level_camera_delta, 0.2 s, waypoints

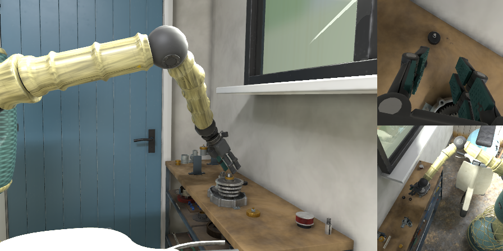R 191 298 1301, 52 79 31, 51 0 -86, 47. Base. Camera 401, 0 9 100, 100 -2 0

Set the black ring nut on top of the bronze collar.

R506529536501498499500 B500500500
